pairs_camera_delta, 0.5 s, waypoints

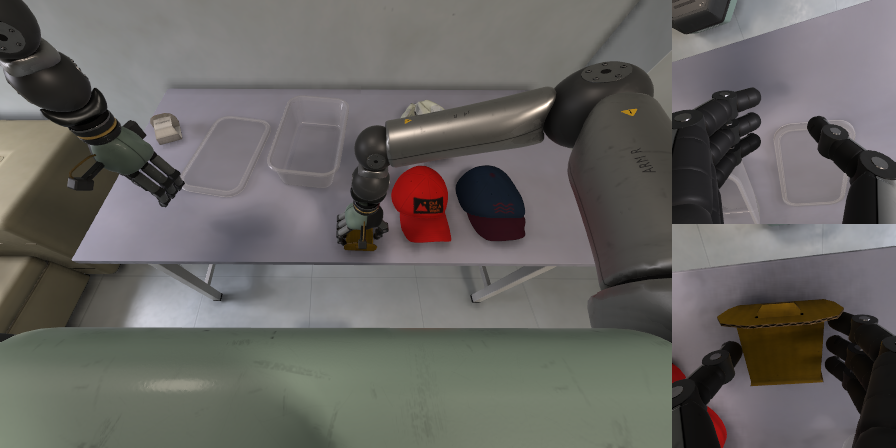R 68 30 705, 0 49 87, -100 -3 1, 74, tips 0 -47 145, 23 45 147, 0 45 147, -23 45 147. L -380 -75 538, -1 50 87, -94 -30 16, 41, tips 0 30 145, 23 -28 147, 0 -28 147, -23 -28 147. Base. Head 0 60. Camera 1413, 0 -50 -87

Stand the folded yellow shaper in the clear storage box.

R: position x=+0 y=+0 z=+0 grip=-28 thumb thumb_x=+0 thumb_y=+14 thumb_z=+0 index index_x=+0 index_y=-16 index_z=+0 middle middle_x=+0 middle_y=-16 middle_z=+0 ring ring_x=+0 ring_y=-16 ring_z=+0 | L: position x=+0 y=+1 z=+0 grip=+1 thumb thumb_x=+0 thumb_y=-1 thumb_z=+1 index index_x=+0 index_y=+0 index_z=+0 middle middle_x=+0 middle_y=+0 middle_z=+0 ring ring_x=+0 ring_y=+0 ring_z=+0 | base forward=+0 left=+0 turn_left=+0.0
